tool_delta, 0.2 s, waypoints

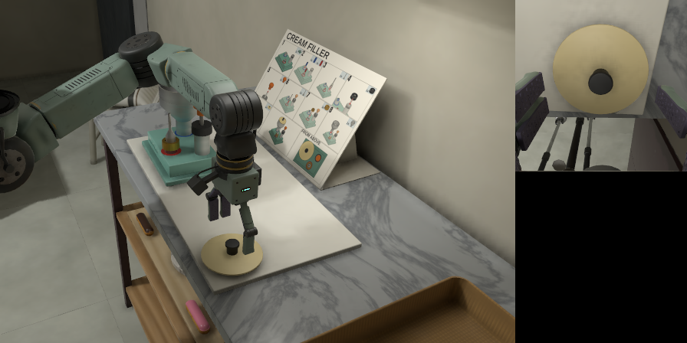R -19 588 733, 0 100 0, 50 0 -87, 105. Camera 664, 2 53 85, 100 -5 0

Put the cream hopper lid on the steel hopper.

R500499512500500500460
